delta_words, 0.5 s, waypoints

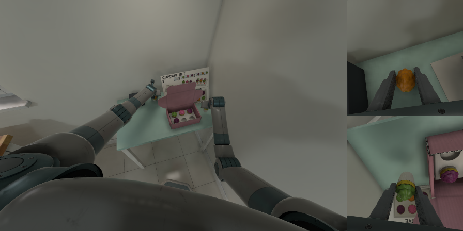R 258 705 581, 5 82 56, -100 0 8, 42. L -180 787 776, -6 82 57, 100 0 10, 41. Base. Head 11 54. Camera 825, 0 82 58, 100 0 0

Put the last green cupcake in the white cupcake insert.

R left 105 up 15 near 40 ccw 16 close 1 L right 0 close 1 B500500500 E499500
